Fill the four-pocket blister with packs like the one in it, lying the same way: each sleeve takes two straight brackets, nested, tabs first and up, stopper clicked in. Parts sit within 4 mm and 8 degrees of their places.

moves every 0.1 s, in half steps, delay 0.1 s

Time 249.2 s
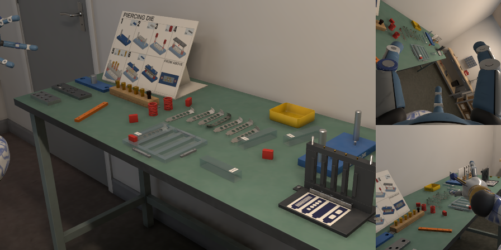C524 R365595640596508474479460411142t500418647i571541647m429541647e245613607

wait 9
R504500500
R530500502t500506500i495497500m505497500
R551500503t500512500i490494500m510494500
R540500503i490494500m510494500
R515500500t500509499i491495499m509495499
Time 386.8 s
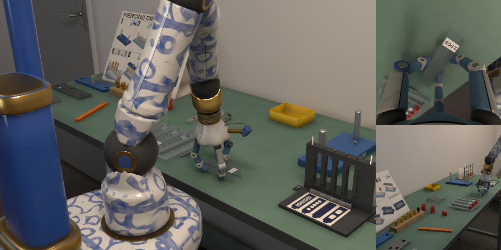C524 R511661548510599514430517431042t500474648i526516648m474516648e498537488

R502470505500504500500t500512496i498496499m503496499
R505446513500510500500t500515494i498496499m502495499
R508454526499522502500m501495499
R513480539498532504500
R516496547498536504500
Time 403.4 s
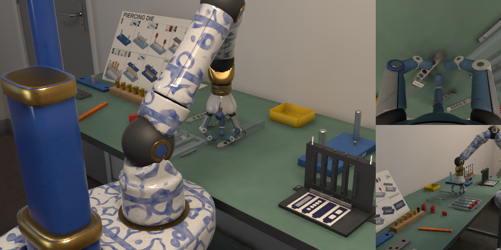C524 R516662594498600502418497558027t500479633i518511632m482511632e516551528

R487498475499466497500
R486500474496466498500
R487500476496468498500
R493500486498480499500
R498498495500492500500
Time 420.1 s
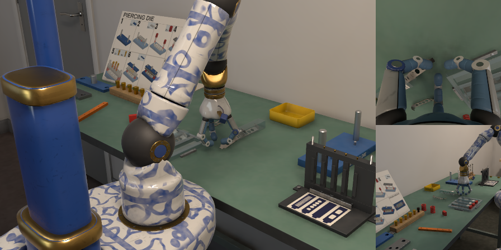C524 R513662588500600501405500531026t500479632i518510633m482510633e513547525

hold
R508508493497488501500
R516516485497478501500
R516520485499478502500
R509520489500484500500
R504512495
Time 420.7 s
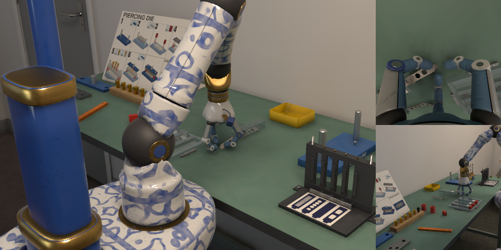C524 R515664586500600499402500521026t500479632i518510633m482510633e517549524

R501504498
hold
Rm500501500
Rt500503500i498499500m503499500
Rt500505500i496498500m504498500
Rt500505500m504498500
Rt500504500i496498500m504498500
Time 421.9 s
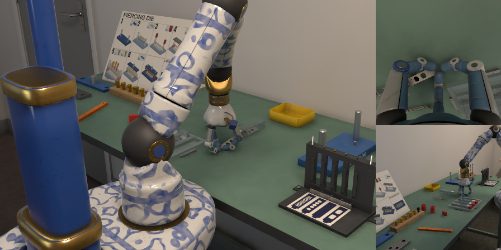C524 R515666585500600500401500516011t500486633i511507632m488508633e517550525

R500500500i496498500
Ri496498501
Ri496498500
R500502500t500502499i499499499m502499499
Rt500505498i497498497m505497497
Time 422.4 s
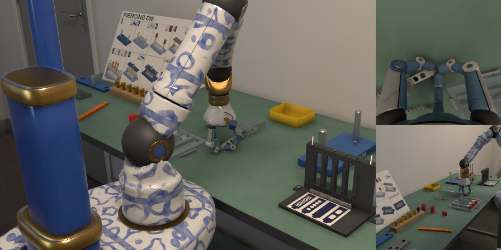C524 R515666585500600499401500516010t500483632i506504632m486508632e517550525

hold
hold
Rt500502500m502498500
Rt500501500i501500501m501499501
R500502500
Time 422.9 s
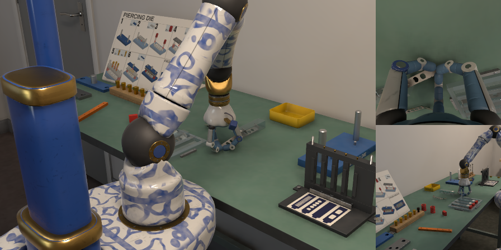C524 R515667585500600499401500516004t500486631i503502630m489507631e517550525

Rt500502500i500500501m501498500
Rm502498499
Rt500502499i499500499
Rt500503499i498499499m503497498
Rm503496498
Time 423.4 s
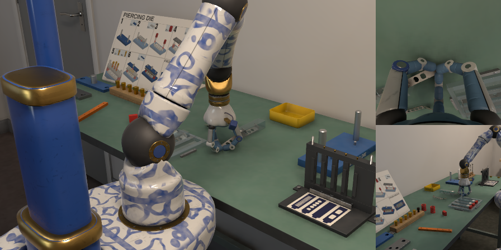C524 R515667585500600500401500516004t500486632i503502631m489507632e517550525

Ri498499499
R499502502
R495498506500508500500
R492496514500516500500
R490496517500520500500m502497499
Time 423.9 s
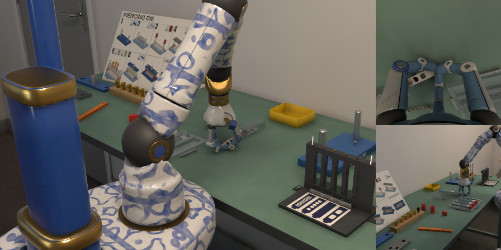C524 R515667585500600499401500517003t500487632i502501630m490507631e517550525

R491494516499518502500t500502498i500501500m500498500
R493496510500512500500
hold
hold
hold
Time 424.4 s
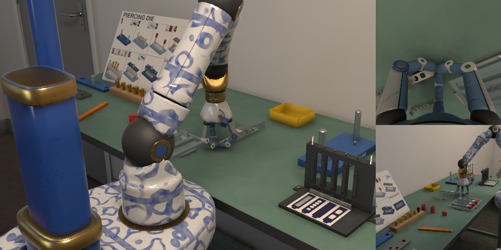C524 R513666588500600499405500531004t500486632i503502631m489507632e515550528

R510498507500496500500
R519496517500492500500
R529498524500490500500
R535498529500492500500
R536500532500494500500
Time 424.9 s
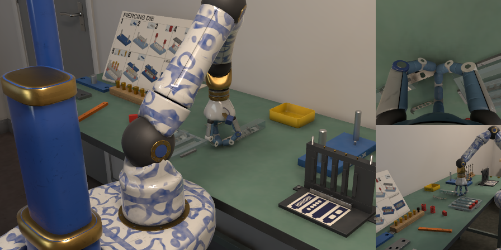C524 R517665592500600499403500526004t500486632i503502631m489507632e517552529

R534500531500496500500
R520500518
hold
R500500500
hold
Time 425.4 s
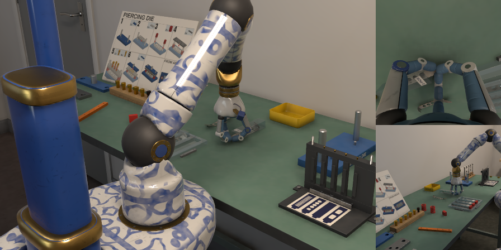C524 R523665597499600499403500523004t500486632i503502631m489507632e521556531

Rt500502499
Rt500501500m500499500
Rt500499500i501500500m499500500
Rt500498500i501501500m499501500
Rt500497500i502501500m498501500
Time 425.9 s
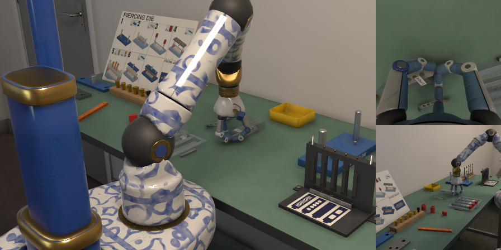C524 R523665597500600499403500523004t500486632i503502631m489507632e521556531

Rt500497500i503502500m497501500
Rt500494500i507504501m495503500
Rt500490500i516509501m490505500
Rt500486501i520511501m487508500
Rt500485505i521512506m484509507
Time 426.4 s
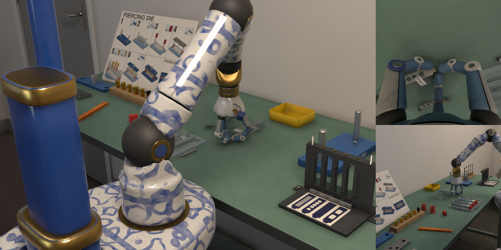C524 R523665597500600499403500523018t500479632i510506631m483510632e521556531

Rt500483512i519511512m484509513
Rt500487512i512507511m490506511
Rt500492508i509505509m490506510
Rt500494504i507504506m490506507
Rt500492503i508505505m489507506
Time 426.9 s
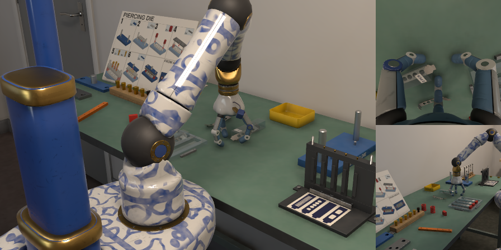C524 R523664597500600500403500523057t500463643i532519642m469518642e520555531

Rt500495499m487507505
Rt500498498i509505503m487507504
Rt500500499i509505503m486507504
Rt500499502i509505503m485507503
Ri510505502m485507502
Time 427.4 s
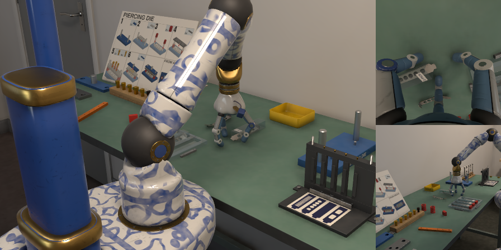C524 R523663598499600500403499523064t500458643i534520646m467520646e521555530

R498518499m485507502
R497514497i510505501
R495506496m487506501
R495478496m489506501
R493450501498498499500m492505500
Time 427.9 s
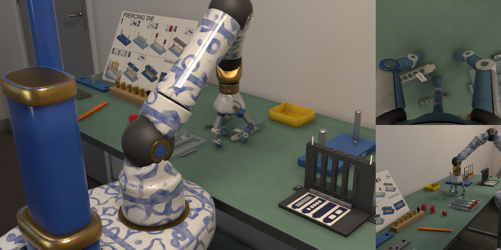C524 R523662597499600500403499523076t500457646i541524647m458523647e520555530

R477438512503490499500i496498499m505498499
R455450526504482500500i493496499m510495498
R431472541506474501500m511495499
R415490552508468501500i496498499m507497499
R408500553511466500500
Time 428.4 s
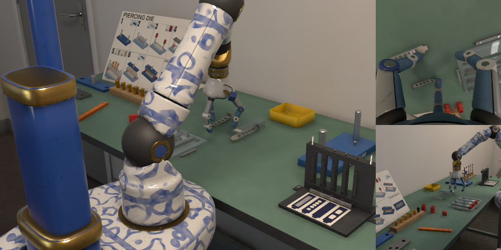C524 R514651602499600503401499511074t500457646i539522646m459523646e515550528

R407502555513466501500
R405502554513464499500
R407502555512464499500
R407500555512466499500
R407500555513466499500
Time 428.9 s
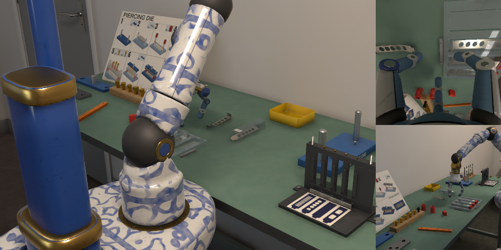C524 R489651617497599512402500479070t500457646i537522645m463522646e510553538

R408502553514466498500
R408502553513464495500e471526544
R408500553513466495500
R407500555513466495500
R405500554514466493500
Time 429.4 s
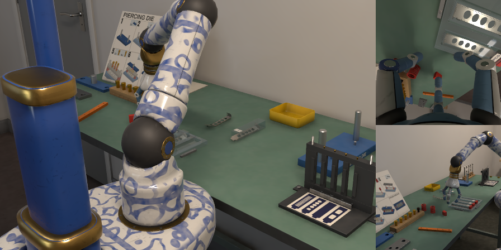C524 R464651631495598522414507449070t500457646i537522645m463522646e501560551

R412502550513468495500
R447500531510480498500
R482500510
R500498500
hold
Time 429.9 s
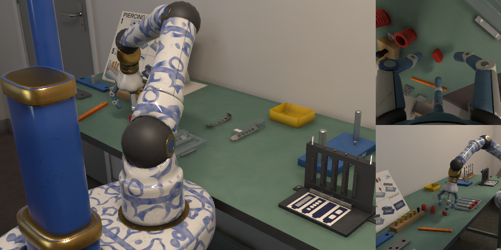C524 R446652641493596528428514433070t500457646i537522645m463522646e493565559

hold
hold
R503500499
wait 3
Rt500511501i491495503m510494501
Ri492496503
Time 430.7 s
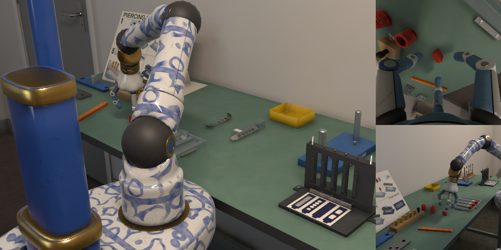C524 R447651641493595529427515433070t500457646i537522645m463522646e493565558

Ri492495503m508495501
Ri491495502
Ri490494501
Ri489493500
Ri487492498
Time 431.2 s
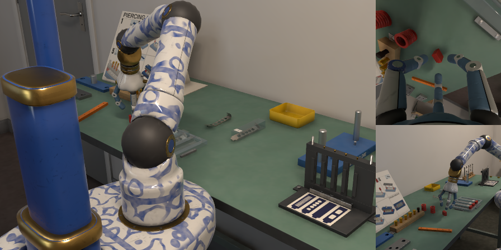C524 R447651641493596529427515433046t500468647i524514649m472516647e493565558

Ri488493497
hold
hold
R501522498
R503544497498502499500
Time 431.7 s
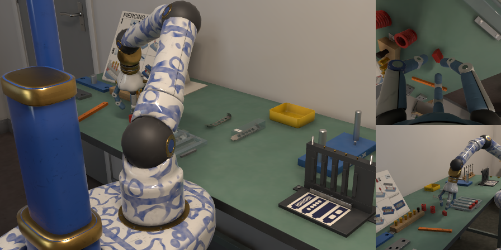C524 R447652641493595529427515433036t500468647i511506647m472516647e493565558

R503546497
R501534498
R500518500
hold
R500500500
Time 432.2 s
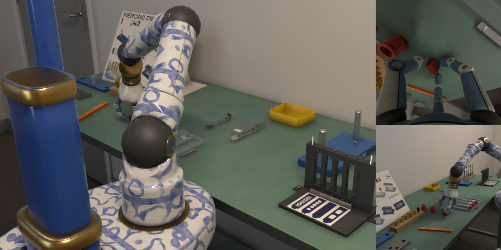C524 R447661641493596528427514433035t500468647i511506647m472516647e493568561

hold
Rt500510500i496498500m508496500
Rt500511500m507496500
Rm508496500
Rm505497500
Rt500504500m508495499
Rt500506499m508494498
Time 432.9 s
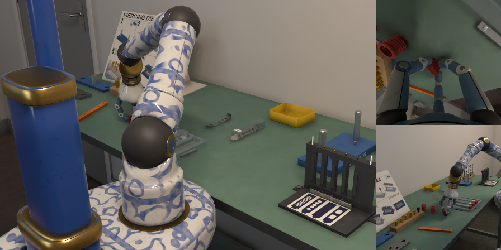C524 R447661641493596528427514433022t500477647i507504647m478513647e493568561

Rt500508498m509492497
Rt500510497m510490496
Rt500510495m510489494
Rt500511494m510488494
hold
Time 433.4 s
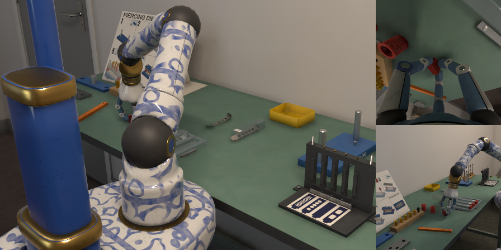C524 R447661641493596528427514433020t500478647i507504647m480513648e493568561

hold
R503468497500502500500
R510442492500506500500
R535448476500516500500
R562474460497528501500
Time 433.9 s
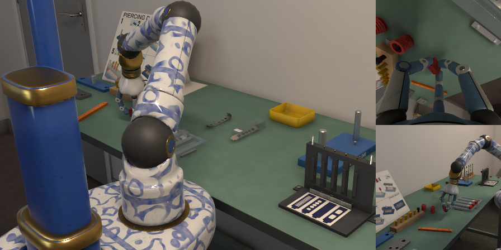C524 R449653639494596529425515436019t500479646i507504647m480514648e493565558

R574490452497536501500
R578498450497536501500e524464456
R578500450496536500500
R578500450496536500500
R576500449497536501500
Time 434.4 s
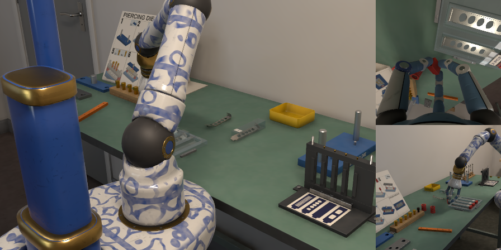C524 R469652627502596527408513463019t500479646i507504647m480514648e499554546

R576498449499536502500
R578498450500538500500
R576500449500536500500
R576500449500536500500
R578500450501536498500
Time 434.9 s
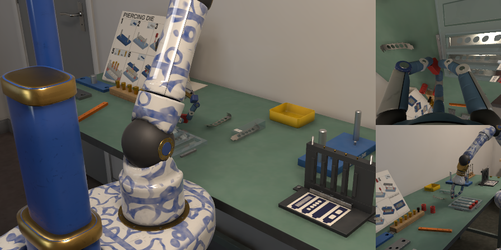C524 R490652613510596525401512496019t500479646i507504647m480514648e500546534

R578500450501536498500
R575500451503536499500
R564512456503530499500
R550522468501524498500
R528516482500514500500
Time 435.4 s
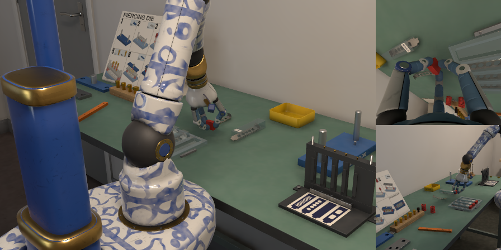C524 R509653601518596523404512526019t500479646i507504647m480514648e499541524

R510506493
hold
hold
hold
R500498500
R506504492
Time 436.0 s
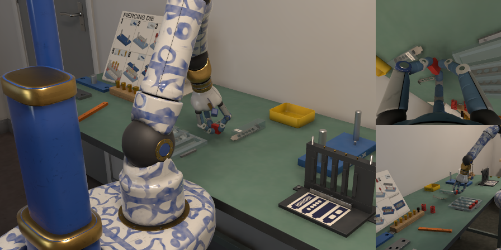C524 R511655599519596522405512530019t500479646i507504647m480514648e500541525

R518512480500498500500
R527518470499496502500
R530520468497496501500
R529520476
R526514492
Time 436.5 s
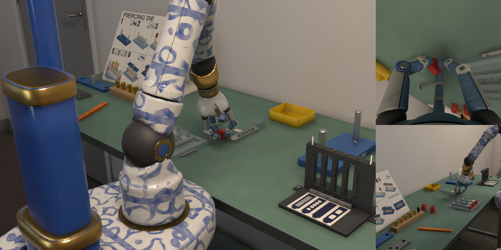C524 R516658594518596522405512528019t500479646i507504647m480514648e502541523

R524508506
R520504514
R514502513
R507500508
hold
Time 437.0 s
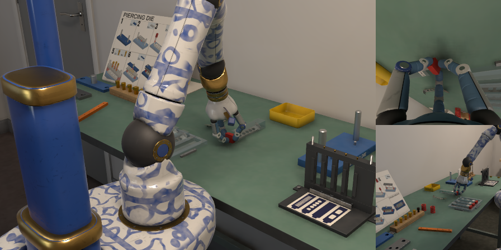C524 R522661594518596522405512528019t500479646i507504647m480514648e506543524

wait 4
R497498501
hold
hold
hold
R504502502
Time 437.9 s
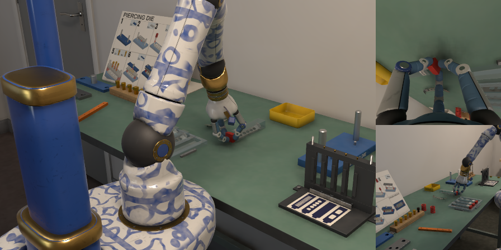C524 R522660595518596522405512528019t500479646i507504647m480514648e505543524

R506504505499502502500
R508504506
R510502507
R508500506
R508500506
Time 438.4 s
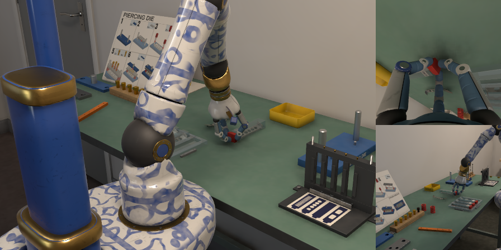C524 R524661597518596521405511529019t500479646i507504647m480514648e507544525

R505500504
hold
hold
Rt500489500i506503500m492504500
Rt500490499m493504499
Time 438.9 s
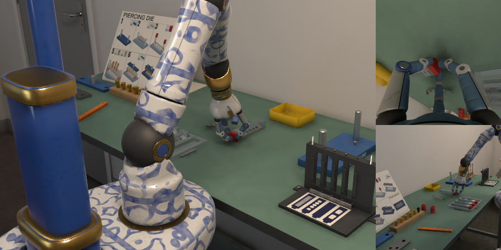C524 R524661597518596521405511529020t500479646i507504647m480514648e508545525

Rt500491498i506503500m494504499
Rt500492500i506503500m494504500
Rt500497501i506504499m497501500
Rt500500502i506504500m498499500
Ri507504501m500498500
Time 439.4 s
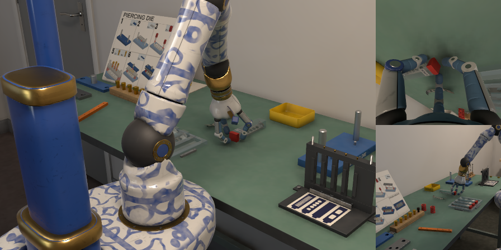C524 R524661597518596521405511529041t500466646i516509646m472518647e508545526

Ri505503501
hold
hold
R507496508495502502500
R515492516490502507500
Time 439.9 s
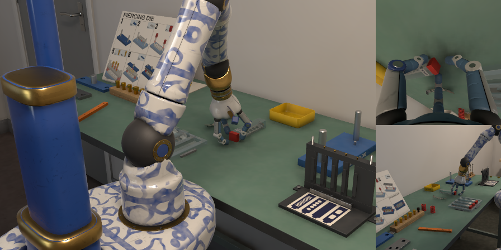C524 R524661597518596521405511529043t500468647i521512647m472516647e508545526

R518494519487504509500
R516498518488504508500
R508500510493502506500
hold
hold
